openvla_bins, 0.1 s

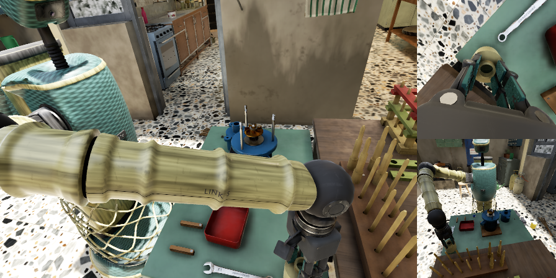R 202 264 484, 12 82 57, -26 -53 81, 32. Camera 597, -13 -81 -57

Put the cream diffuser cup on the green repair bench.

128 130 128 128 128 128 61
